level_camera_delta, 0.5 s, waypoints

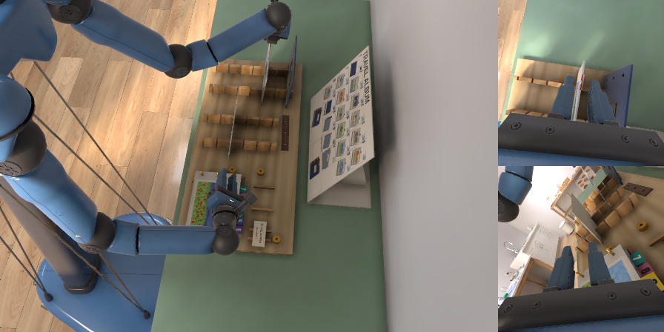R -59 1262 831, 0 18 98, 78 61 -11, 24. L 76 1198 1341, -5 83 55, 99 12 -9, 24. Base. Camera 1399, 0 82 57, 100 0 0

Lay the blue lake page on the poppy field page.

R504499603498497437500 L500500500 B500500500
